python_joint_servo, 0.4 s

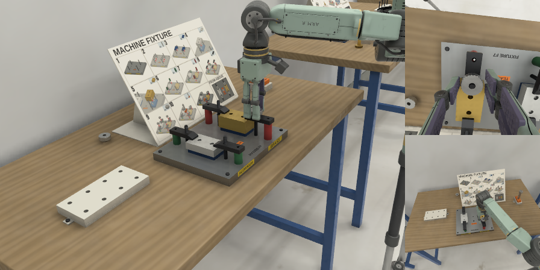R joints -114 110 85 87 70 95 -160, 432 506 103, 0 0 -100, -10 100 0, 42. Torso joints 609. Base. Camera -125 1436 581, 56 -69 -45, -80 -60 -6
arm.servo_j([-1.982, 1.921, 1.492, 1.511, 1.228, 1.665, -2.800])
arm.gripper.move(0.042)
torso.move(0.609)
base.move(0.000, 0.000, 0.000)

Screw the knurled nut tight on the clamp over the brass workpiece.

arm.servo_j([-1.982, 1.915, 1.486, 1.511, 1.233, 1.669, -2.823])
arm.gripper.move(0.002)
